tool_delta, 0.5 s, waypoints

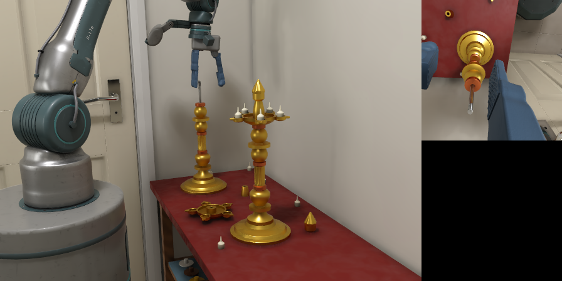R -47 165 1505, -10 99 -4, -99 -10 -10, 65. Base. Camera 520, -1 22 97, 100 3 0

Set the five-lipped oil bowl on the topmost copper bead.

R572489625502501536500 B500500500
